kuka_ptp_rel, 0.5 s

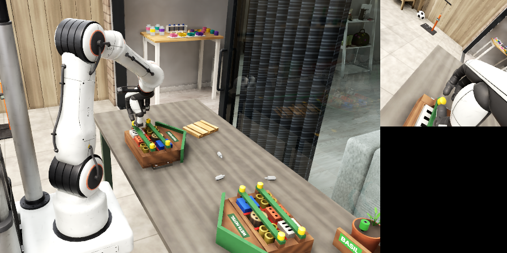R joints -42 5 117 32 46 -91, 368 425 82, 0 0 -100, 0 100 0, 12, tips 24 43 155, 25 91 157, 9 61 105, -14 57 93, -30 55 85. Torso joints 453. Base. Camera -35 -834 720, 42 79 -44, 89 -45 4

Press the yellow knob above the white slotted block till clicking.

PTP_REL {A1 -0.05, A2 0.15, A3 0.27, A4 0.47, A5 -0.39, A6 -0.31}
GRIP(8.3)
SET_thumb({thumb_x -0.1, thumb_y 3.7, thumb_z 0.2})
SET_index({index_x 0.2, index_y -3.7, index_z -0.1})
